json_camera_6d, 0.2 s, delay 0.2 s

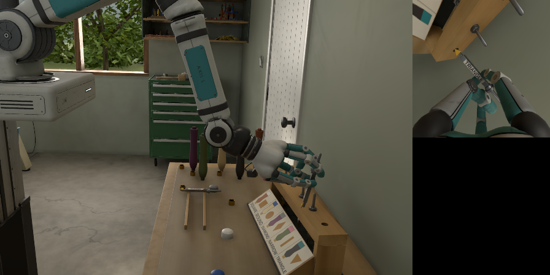R 253 103 876, 88 47 2, 45 -83 -32, 54, tips 0 28 100, 11 -2 149, 23 31 146, -23 31 146, -10 -2 148. Base. Camera 1418, 3 -96 -27
{"arm": {"position": [0.253, 0.103, 0.876], "rotation": [0.136, -0.292, 0.947, 0.455, -0.830, -0.322], "gripper": 0.054, "thumb": [0.000, 0.028, 0.100], "index": [0.011, -0.002, 0.149], "middle": [0.023, 0.031, 0.146], "ring": [-0.023, 0.031, 0.146], "little": [-0.010, -0.002, 0.148]}, "base": [0.000, 0.000, 0.000]}

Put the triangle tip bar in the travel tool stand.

{"arm": {"position": [0.286, 0.121, 0.846], "rotation": [0.158, -0.267, 0.951, 0.274, -0.913, -0.302], "gripper": 0.054, "thumb": [0.000, 0.028, 0.100], "index": [-0.001, -0.002, 0.143], "middle": [0.023, 0.032, 0.147], "ring": [-0.023, 0.032, 0.147], "little": [0.002, 0.000, 0.142]}, "base": [0.000, 0.000, 0.000]}
